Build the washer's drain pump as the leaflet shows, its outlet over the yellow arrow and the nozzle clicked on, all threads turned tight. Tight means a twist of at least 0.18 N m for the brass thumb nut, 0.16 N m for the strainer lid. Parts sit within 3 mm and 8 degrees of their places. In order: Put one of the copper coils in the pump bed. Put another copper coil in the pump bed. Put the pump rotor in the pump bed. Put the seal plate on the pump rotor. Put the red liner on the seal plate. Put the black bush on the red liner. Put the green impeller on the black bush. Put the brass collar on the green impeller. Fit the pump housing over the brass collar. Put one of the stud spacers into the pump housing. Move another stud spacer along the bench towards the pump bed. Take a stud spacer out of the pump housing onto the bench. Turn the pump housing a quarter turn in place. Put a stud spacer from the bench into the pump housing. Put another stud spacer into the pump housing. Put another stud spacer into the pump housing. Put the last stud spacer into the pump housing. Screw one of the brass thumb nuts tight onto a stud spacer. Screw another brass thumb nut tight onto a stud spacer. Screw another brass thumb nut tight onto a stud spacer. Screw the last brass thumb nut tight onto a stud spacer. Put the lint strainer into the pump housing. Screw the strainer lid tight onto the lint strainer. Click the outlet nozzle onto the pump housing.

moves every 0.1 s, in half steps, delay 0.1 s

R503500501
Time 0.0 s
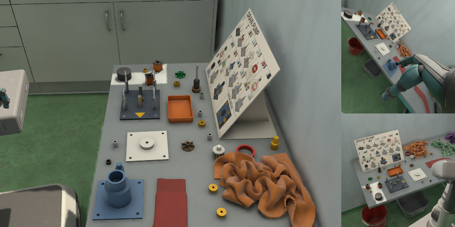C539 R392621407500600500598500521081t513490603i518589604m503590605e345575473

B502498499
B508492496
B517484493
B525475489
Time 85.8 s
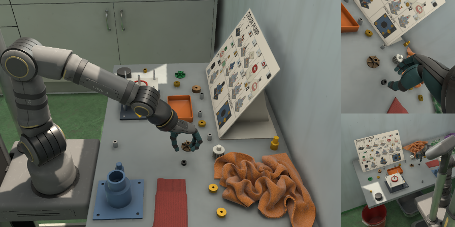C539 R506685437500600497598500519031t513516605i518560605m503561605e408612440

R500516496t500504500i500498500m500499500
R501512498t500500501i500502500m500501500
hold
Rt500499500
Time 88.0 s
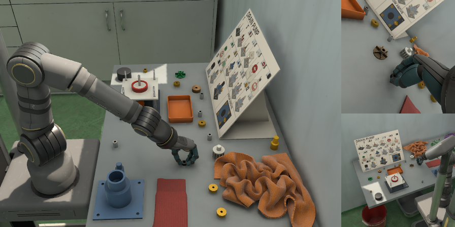C539 R506698435500600500598500521011t513528604i518552605m503550605e414612434

Rt501504499i500496499m500499500
hold
R500492500
R499480504500498500500
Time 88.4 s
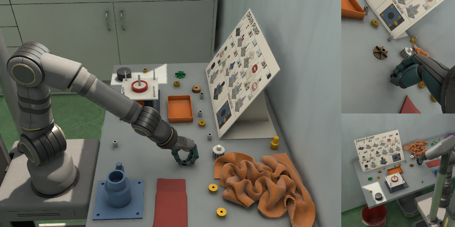C539 R506698435500600500598500521010t513528604i518552605m503550605e414612434

R491468516500490500500
R483462536500478500500
R472458560500468500500
R460454583500462500500
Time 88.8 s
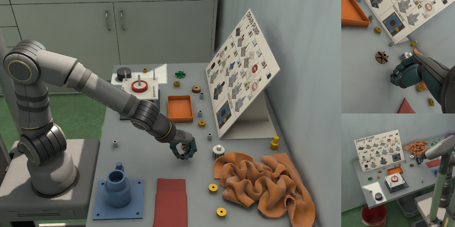C539 R504693439500600500596500528010t513528604i518552605m503549605e411612437

R453452597500460500500
R448454604501456503500t501505499i499496499m500499500
R450456605501454503500t501506499i499495499
R450456603502452501500t501507498i499494498m500498499e463506524
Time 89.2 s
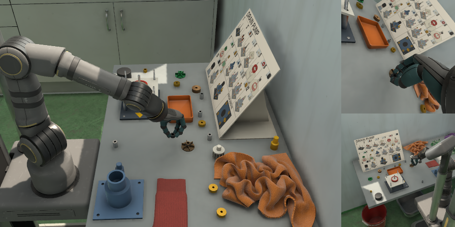C539 R496685455500600500586500550009t513529604i518552605m503549605e402612443

R451456601500452500500t501508498
R451456601502452501500t501509497i500493498m500497499
R450456603502452501500
R451456601502452501500t501509497i500493498
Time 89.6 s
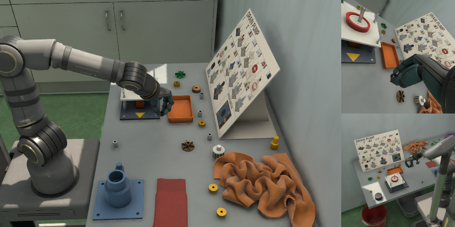C539 R488677473500600500569500572008t513529604i518551605m503548605e396613446

R451458601500452500500t501509497i500492498
R451458601499452502500
R450458603501454503500
R450456605502456501500
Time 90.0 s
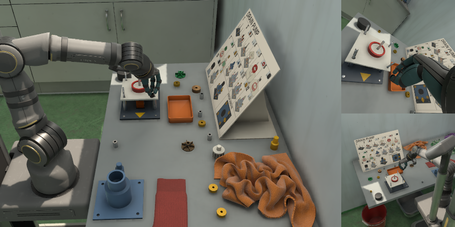C539 R479670490500600499546501589000t514534603i518547604m503547604e395613446

R451460601502458501500t500504499e521498495
R456466590502460501500t499493503i500504502m500503502
R466480570502466501500m500503502
R477494547502474501500i500503501m500502501
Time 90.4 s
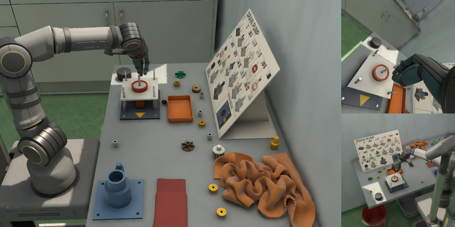C539 R471664507500600499523501597001t513533603i518547605m503548605e398613444

R488506525500484500500
R496512511
hold
hold
